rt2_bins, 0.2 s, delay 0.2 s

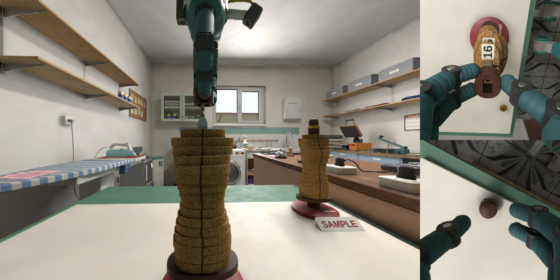R 320 -335 72, -2 1 -100, -51 86 2, 39, tips 0 -29 146, 12 28 147, -12 27 147. L 411 1 306, 0 1 -100, -100 0 0, 20, tips 0 18 146, 12 -18 146, -12 -19 147. Base. Head -1 0. Camera 192 -2 234, 100 -2 0, -2 -100 0

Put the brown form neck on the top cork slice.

0 128 128 128 128 128 128 177 128 128 128 128 128 128 128 128 128 128 128 117 128 128 128 246 128 128 128 128 128 128 128 128 128 128 128 128 128 128
